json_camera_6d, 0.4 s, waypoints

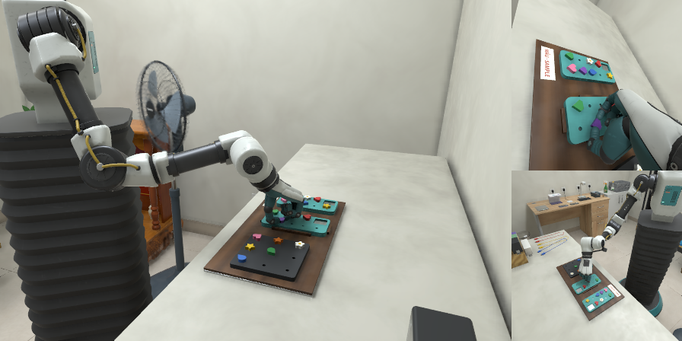R 68 134 924, 0 94 33, 86 -17 48, 6, tips 18 32 107, 18 60 108, 7 44 67, -10 42 60, -22 41 54. Base. Camera 452, 0 -94 -33
{"arm": {"position": [0.068, 0.134, 0.924], "rotation": [-0.510, -0.286, 0.812, 0.860, -0.172, 0.480], "gripper": 0.006, "thumb": [0.018, 0.032, 0.107], "index": [0.018, 0.060, 0.108], "middle": [0.007, 0.044, 0.067], "ring": [-0.010, 0.042, 0.060], "little": [-0.022, 0.041, 0.054]}, "base": [0.000, 0.000, 0.000]}

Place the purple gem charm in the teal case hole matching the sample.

{"arm": {"position": [0.068, 0.134, 0.924], "rotation": [-0.510, -0.286, 0.811, 0.860, -0.172, 0.480], "gripper": 0.011, "thumb": [0.018, 0.028, 0.107], "index": [0.018, 0.065, 0.108], "middle": [0.007, 0.044, 0.067], "ring": [-0.010, 0.042, 0.059], "little": [-0.021, 0.041, 0.053]}, "base": [0.000, 0.000, 0.000]}
